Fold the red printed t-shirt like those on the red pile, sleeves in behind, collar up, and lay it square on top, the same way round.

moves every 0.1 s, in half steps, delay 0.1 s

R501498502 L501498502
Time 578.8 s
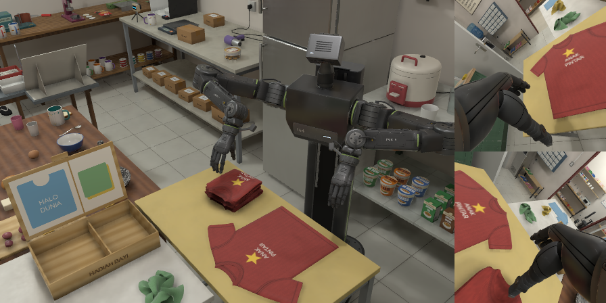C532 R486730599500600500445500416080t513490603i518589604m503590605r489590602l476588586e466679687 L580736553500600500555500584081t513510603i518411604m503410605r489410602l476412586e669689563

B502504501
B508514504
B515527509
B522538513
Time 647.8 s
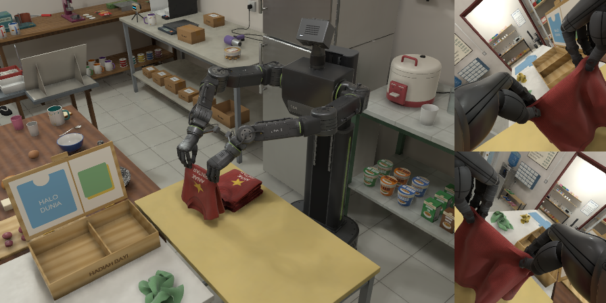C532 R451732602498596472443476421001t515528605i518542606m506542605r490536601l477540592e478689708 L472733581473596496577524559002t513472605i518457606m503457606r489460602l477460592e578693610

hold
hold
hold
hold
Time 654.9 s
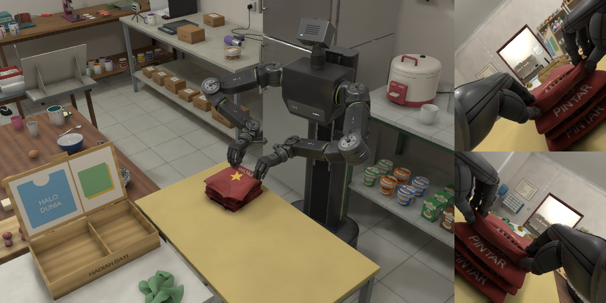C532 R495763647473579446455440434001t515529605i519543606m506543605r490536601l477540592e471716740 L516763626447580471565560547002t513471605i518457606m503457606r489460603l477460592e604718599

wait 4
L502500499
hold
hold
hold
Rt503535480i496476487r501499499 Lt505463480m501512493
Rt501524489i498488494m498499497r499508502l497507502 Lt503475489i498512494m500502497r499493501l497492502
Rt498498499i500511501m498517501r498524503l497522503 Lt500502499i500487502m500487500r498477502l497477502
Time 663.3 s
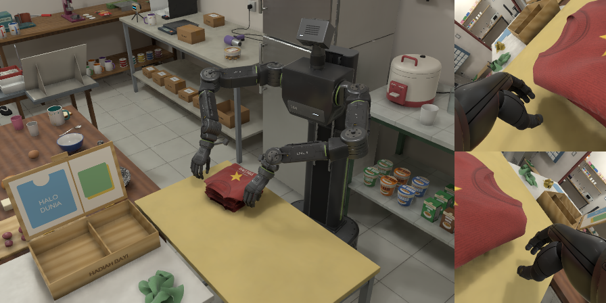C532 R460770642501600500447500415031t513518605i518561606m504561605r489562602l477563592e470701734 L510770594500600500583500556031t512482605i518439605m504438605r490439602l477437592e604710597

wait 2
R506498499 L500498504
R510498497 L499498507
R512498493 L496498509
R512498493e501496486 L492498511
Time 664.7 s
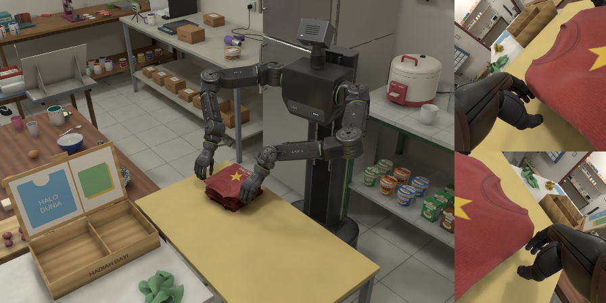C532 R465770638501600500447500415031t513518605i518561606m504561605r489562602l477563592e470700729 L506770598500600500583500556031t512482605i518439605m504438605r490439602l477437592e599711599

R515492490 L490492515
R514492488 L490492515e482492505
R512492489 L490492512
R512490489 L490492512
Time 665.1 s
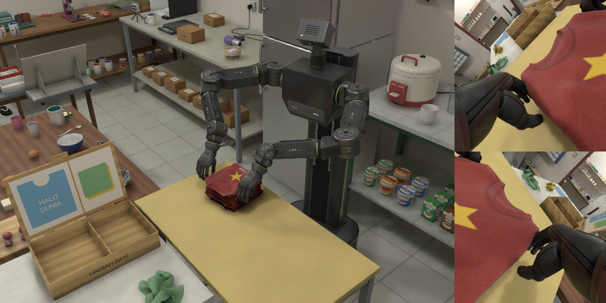C532 R467769636500600500447500415031t513518605i518561606m504561605r489562602l477563592e471700728 L504769600500600500583500556031t512482605i518439605m504438605r490439602l477437592e597710599

R513490491 L492490511
R511490492 L490490512
R512492493i501501500 L490490512i501498501
R511492494 L492492511
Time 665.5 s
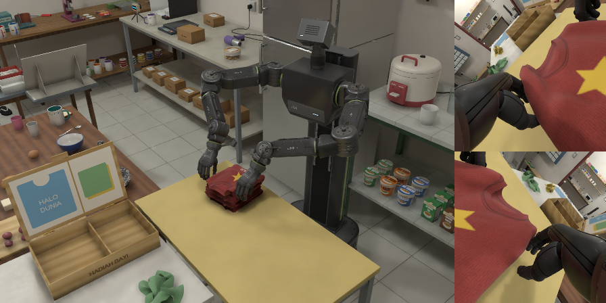C532 R468768634500600500447500415030t513518605i517560605m504561605r489562602l477563592e471700726 L503768601500600500583500556030t512482605i517441605m504438605r490439602l477437592e596709600

R511494494 Li502496501
L499496503i500499500
hold
Li500501500
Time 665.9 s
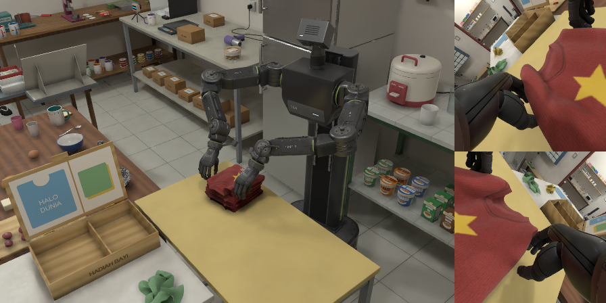C532 R470767633500600500447500415031t513518605i518561606m504561605r489562602l477563592e471700725 L502767603500600500583500556031t512482605i518438606m504438605r490439602l477437592e595709600

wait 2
L505498497
L509498495
L511498492
L513498491
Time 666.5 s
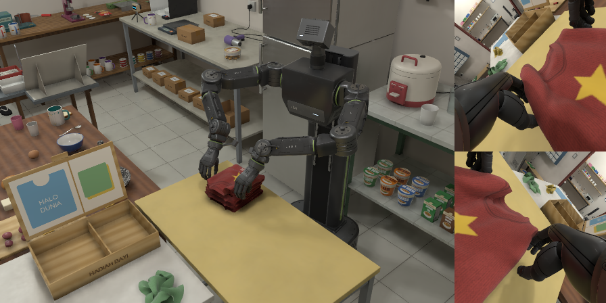C532 R470767633501600500447500415031t513518605i518561606m504561605r489562602l477563592e471700725 L502767602500600500583500556031t512482605i518439606m504438605r490439602l477437592e595709600

L515500490
L517500489
L516500487
R501498502 L518498486
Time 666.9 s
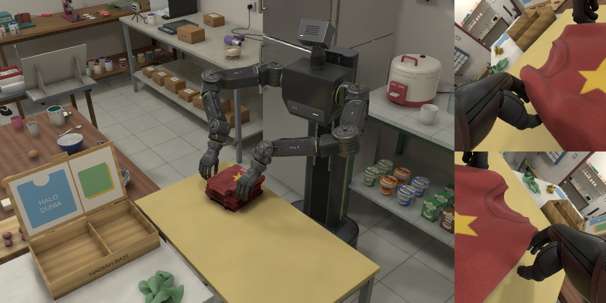C532 R470767633501600500447500415031t513518605i518561606m504561605r489562602l477563592e471700725 L504767600500600500583500556031t512482605i518439606m504438605r490439602l477437592e598709599

R495498507 L518498486
R490498515 L516496487
R482498521 L516496487
R477498526 L516496487
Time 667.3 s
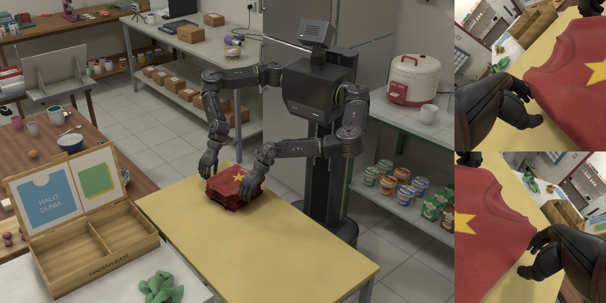C532 R469767634500600500447500415031t513518605i518561606m504561605r489562602l477563592e471700726 L507767598500600500583500556031t512482605i518439606m504438605r490439602l477437592e600709598

R476496527e497490520 L515496490
R476494527e497488520 L515496490
R479490525e497494520 L513494491
R482490521e498496517 L511494492
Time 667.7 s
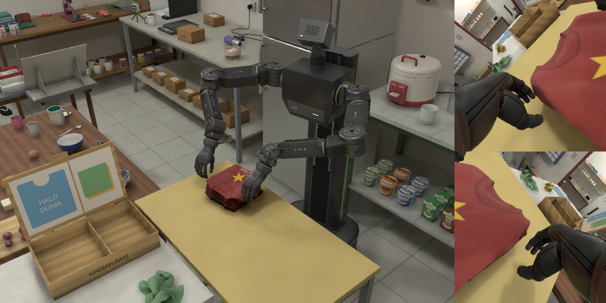C532 R465766638500600499447500415031t513518605i518561606m504561605r489562602l477563592e470698730 L509766596500600500583500556031t512482605i518439606m504438605r490439602l477437592e603708597

L509496495
R495496507 L505498497
hold
hold
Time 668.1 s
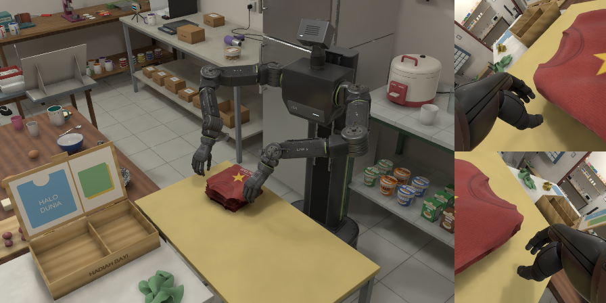C532 R462765641501600500447500415031t513518605i518561606m504561605r489562602l477563592e470698733 L510766594500600500583500556031t512482605i518439606m504438605r490439602l477437592e604708597

hold
R506498499 L503498505497496499500t500503500i500498500m500498500r500497500l500498500
R509498495 L504498507495494496500t500508500i500492500m500492500r500492500l500492500
R513500491 L504496512493490495500t500513500i500487500m500488500r500488500l500488499
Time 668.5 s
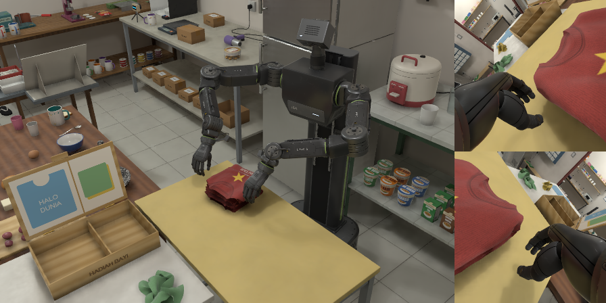C532 R462765641501600500447500415031t513518605i518561606m504561605r489562602l477563592e470698733 L510766594500600500582500557034t512484605i518438606m504437605r490437602l477435592e604708597

R514500488 L505496513493488495500r500490500
R516500487 L504494516492486493500e474490507
R516500487 L505494518492484493500e472490508
R516500487 L505492518492484493500e472486508
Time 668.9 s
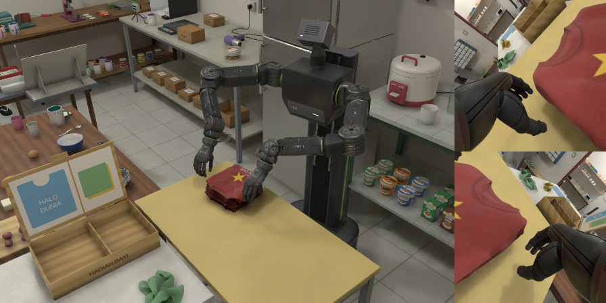C532 R464765639501600500447500415031t513518605i518561606m504561605r489562602l477563592e470698731 L511765596504600495578500563056t512495605i518426606m504426605r490426602l477425591e602707597

R516500487 L504494516492486493500e477494508
R517500489 L505494513492488493500e477492508
R513500491 L504496512493490495500e479484507
L502498512495492496500e479480507
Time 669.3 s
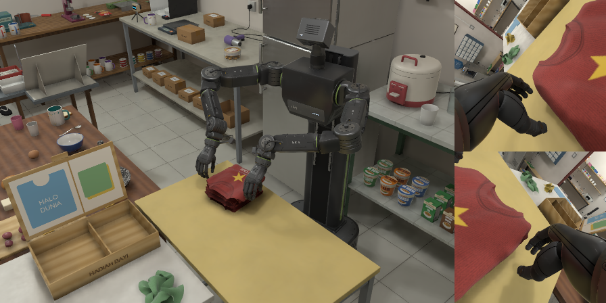C532 R467766636501600500447500415031t513518605i518561606m504561605r489562602l477563592e470698728 L511764599508599491572500569057t512496605i518426606m504426605r490426602l477424591e598706599

R505498497 L500500513e485484506
L496502514e485488506
R503498501 L493504513e483486507
L492504511e483488507
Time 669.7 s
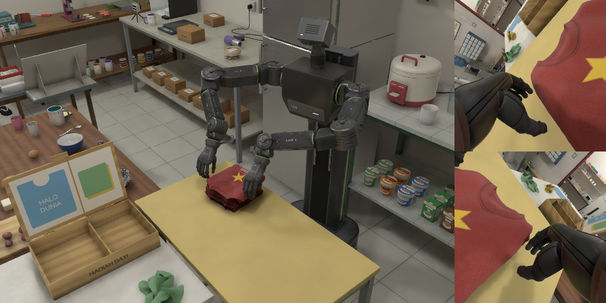C532 R467766636501600500447500415031t513518605i518561606m504561605r489562602l477563592e471698727 L511765601510599490570500571057t512496605i518426606m504426605r490426602l477424591e594702600

L490502512e479488507
L489504513e481492508
L489506513
L490506515
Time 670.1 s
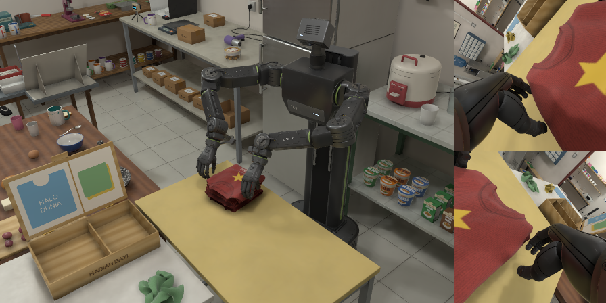C532 R467766636500600500447500415031t513518605i518561606m504561605r489562602l477563592e471698728 L509766602510599490570500571057t512496605i518426606m504426605r490426602l477424591e592700601

L491506514
L490506512
L490506512
L492506511
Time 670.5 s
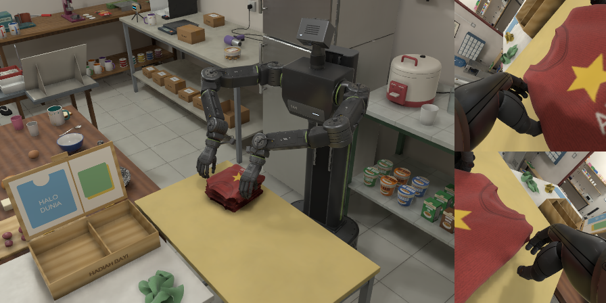C532 R467766636500600500447500415031t513518605i518561606m504561605r489562602l477563592e471698728 L507767604510599490570500571057t512496605i518426606m504426605r490426602l477424591e589701602

L494506510
hold
hold
Li501500499
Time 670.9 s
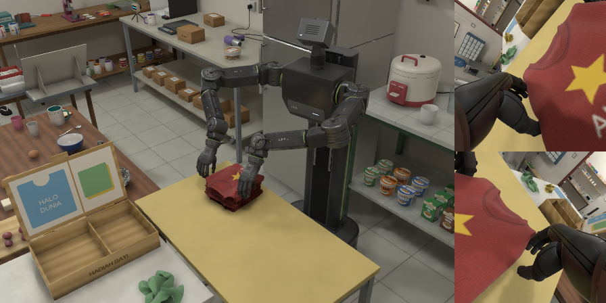C532 R467766636500600500447500415031t513518605i518561606m504561605r489562602l477563592e471698728 L506768606510599490570500571057t512496605i517425605m504426605r490426602l477424591e588702603

hold
Li501501500
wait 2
R497498506t500496500i500503500m500504500r500504500l500503500 L507500496t500504500i501497500m500496500r500496500l500497499
R492498511t500491500i500509500m500509500r500509500l500508500 L513500491t500509500i501490500m500490500r500490500l500493497
R488498516t500486500i500514500m500514500r500513500l500513499 L518498486t501514498i501487499m500485500r500486500l500489495
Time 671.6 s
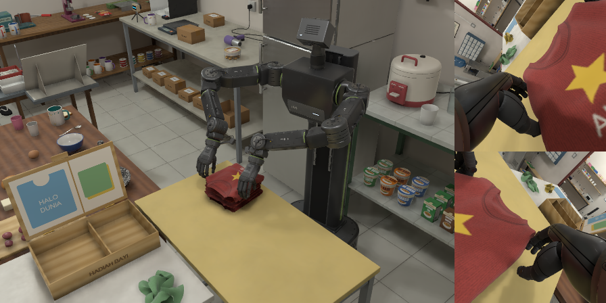C532 R467766636500600500447500415034t513516605i518563606m504563605r489564602l477565592e471698728 L506768605510599490570500571061t512498605i518424605m504424605r490424602l477423590e588702603

R487496518t500483500i500517500m500516500r500515500l500515497 L520496482i501487498r500491500
R486494521t500482499i500516500m500517500r500515500l500514495 L524494481i500493499r500494500
R486492521t500485498m500515500r500513500 L525492480t500503500i499498500l499498499
R485488524i500508498l499507496 L527488479
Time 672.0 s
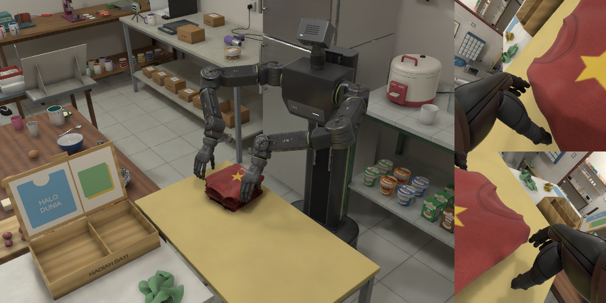C532 R464765639501600499447500415079t513494604i518585606m503586606r489584602l477584588e470698732 L510767602510599490571500571081t513510603i518409604m504411605r490411603l477413586e592702601

R485486526r500506500 L527484479
R484482529e498498517 L530480479501502502500e534484487
R485480531500502500500e498492530 L533478480505502504500
R486474533499502498500i500502499 L535474481506504506500
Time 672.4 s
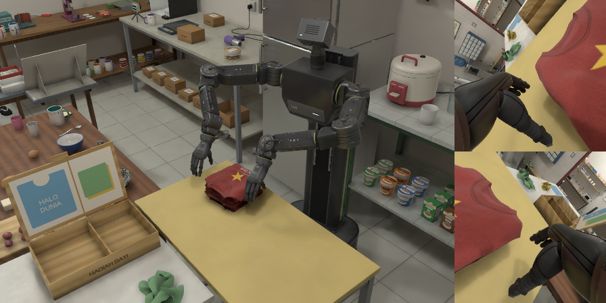C532 R461763644500600499447500415080t513490603i518587605m503590605r489590602l477586587e469697737 L515764598509599491571500570081t513511603i517410604m504411605r490410603l476412586e598699598

R489470535498502496500 L536470483506504506500
R490466537498502496500 L537464485506504506500
R495464537498504496500 L538460486507504505500
R496460539 L539458488507506505500
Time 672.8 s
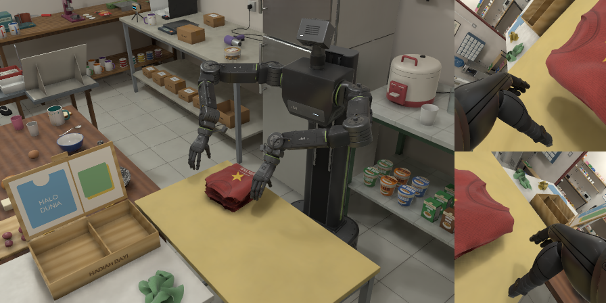C532 R459758649502600498446500416080t513490603i518585605m503590605r489590602l477586587e469695742 L520760596506600493573500569081t513511603i517410604m504411605r490410603l476412586e605698596

R500458538498504496500 L538454491507506505500e553480492
R503454539 L539452493506506506500e552474495
R506452540496502497500 L539450497506504508500e553478497
R508450541 L539448502506504508500
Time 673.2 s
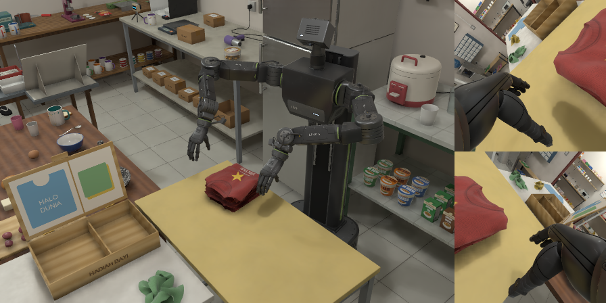C532 R459751655504600497444499417080t513489603i518585605m503590605r489590602l477586587e470693750 L526752594502600497575501566081t513511603i517410604m504411605r490410603l476412586e615695595

R513450541498502496500 L540446503507504505500
R515450540 L540446506507504505500
R516450539499504498500 L538446507506504503500
R518450538499502498500 L537448510505504504500
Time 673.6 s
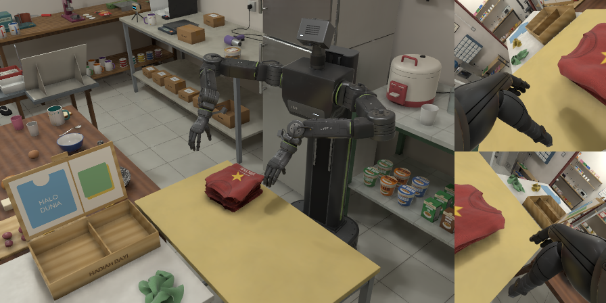C532 R461743662505600495443499418080t513489603i518585605m503590605r489590602l477586587e471692758 L532743595498600501576501565081t513511603i517410604m504411605r490410603l476412586e625692595

R519452535499502498500 L536450512505504504500
R521456534499502498500 L534454513505504504500
R521458532499502498500 L532456513505504504500
R520464528 L529460512
